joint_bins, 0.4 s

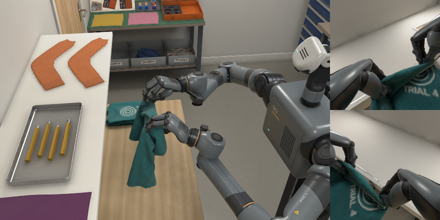R joints 12 70 -11 135 -7 -40 76, 583 -212 508, 85 15 -51, 50 9 86, 0, tips 14 38 123, 24 48 124, 6 52 125, -13 48 121. L joints 61 48 -64 114 -35 -51 102, 601 -68 508, 84 -42 -34, -31 15 -94, 0, tips 18 -35 124, 24 -52 125, 6 -52 125, -13 -48 121. Torso joints 735. Base. Camera 732 770 1273, -16 -75 -64, -97 22 -2

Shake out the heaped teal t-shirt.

121 87 133 124 129 134 87 0 128 128 128 128 128 128 128 128 128 128 128 128 126 122 125 120 123 130 131 0 128 128 128 128 128 128 128 128 128 128 128 128 128 128 128 128
